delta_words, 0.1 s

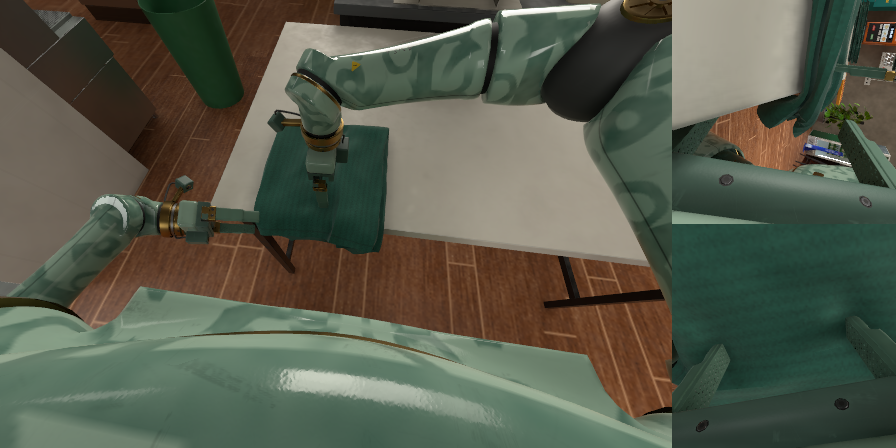R -21 414 293, 1 100 0, 10 0 100, 110. L -183 439 197, 92 38 11, 40 -90 -16, 109. Base. Head 8 66. Camera 435, 0 91 41, 100 0 0

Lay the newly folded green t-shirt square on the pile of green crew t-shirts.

R down 2 tipaway 0 L right 18 down 3 near 2 tipaway 2 tipright 1 B500500500
